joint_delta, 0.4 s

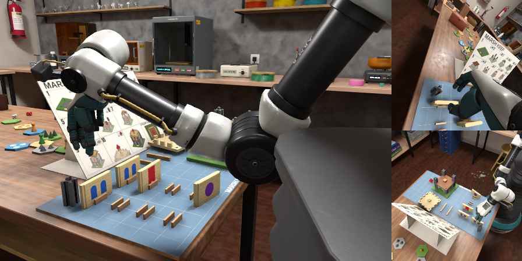R joints 23 16 99 -9 -92 40, 514 -386 149, 0 1 -100, 71 -70 0, 37, tips 15 20 124, 24 73 125, 6 73 125, -10 40 66, -21 39 59. Torso joints 347. Base. Camera 216 202 357, 9 -96 -27, -100 -9 0

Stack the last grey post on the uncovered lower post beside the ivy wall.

R554441390373488629501t500500500i500500500m500500500r500500499l499500500 B500500500
